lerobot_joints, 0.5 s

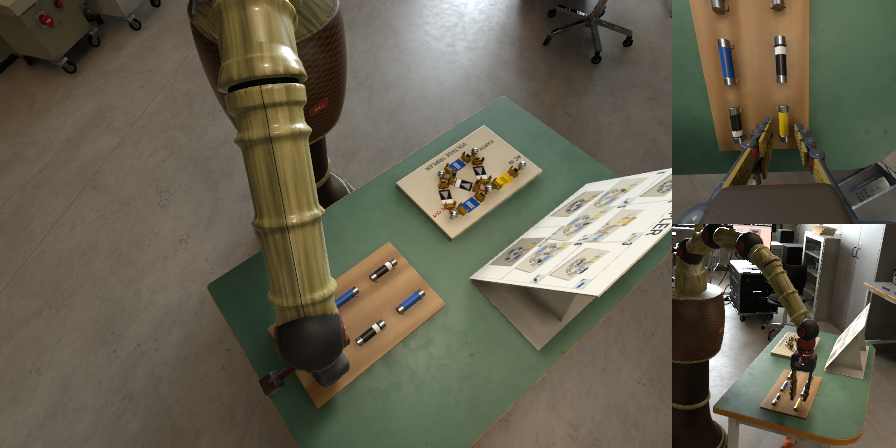R joints 28 62 19 50 0 49 -117, 712 -356 917, -1 0 -100, 100 -2 -1, 34. Torso joints 409. Base. Camera 811 -371 1629, -40 26 -88, 60 80 -4
{"j1.pos": 27.7, "j2.pos": 62.0, "j3.pos": 18.8, "j4.pos": 50.3, "j5.pos": 0.2, "j6.pos": 48.9, "j7.pos": -116.8, "grip.pos": 26, "t1.pos": 408.9, "forward.pos": 0.0, "left.pos": 0.0, "turn_left.pos": 0.0}

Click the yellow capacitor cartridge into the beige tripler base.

{"j1.pos": 27.6, "j2.pos": 65.1, "j3.pos": 19.1, "j4.pos": 48.7, "j5.pos": 0.2, "j6.pos": 46.9, "j7.pos": -116.8, "grip.pos": 0, "t1.pos": 408.9, "forward.pos": 0.0, "left.pos": -0.1, "turn_left.pos": 0.0}
